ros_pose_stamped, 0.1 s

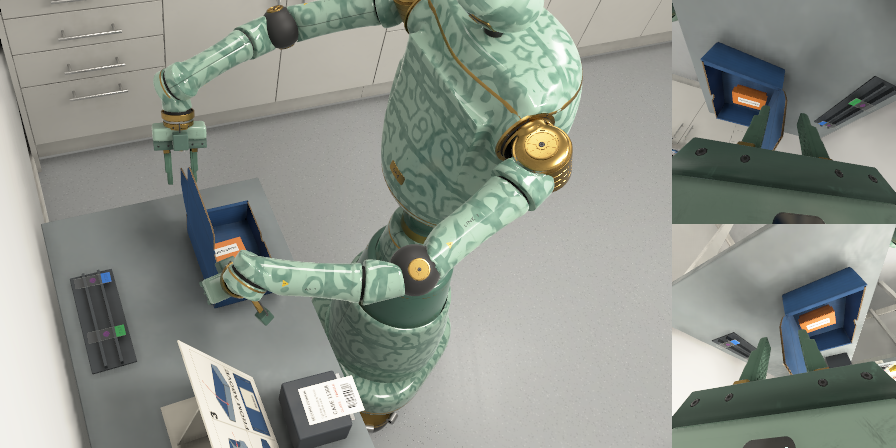R 581 -178 152, 11 47 -88, -98 22 0, 40. L 596 114 155, 6 -48 -87, 99 13 0, 40. Base. Camera 886 836 1435, -36 -49 -80, -90 42 15
right_pose: {position: {x: 0.5807, y: -0.1782, z: 0.1516}, orientation: {x: -0.604, y: 0.757, z: 0.156, w: 0.195}}
right_gripper: {position: 0.0403}
left_pose: {position: {x: 0.5962, y: 0.1136, z: 0.1554}, orientation: {x: 0.640, y: 0.726, z: -0.165, w: 0.188}}
left_gripper: {position: 0.0397}
base: {forward: 0.0000, left: 0.0000, turn_left: 0.000}

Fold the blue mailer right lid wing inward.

right_pose: {position: {x: 0.5806, y: -0.1765, z: 0.1480}, orientation: {x: -0.603, y: 0.757, z: 0.155, w: 0.196}}
left_pose: {position: {x: 0.5964, y: 0.1115, z: 0.1530}, orientation: {x: 0.640, y: 0.726, z: -0.164, w: 0.189}}
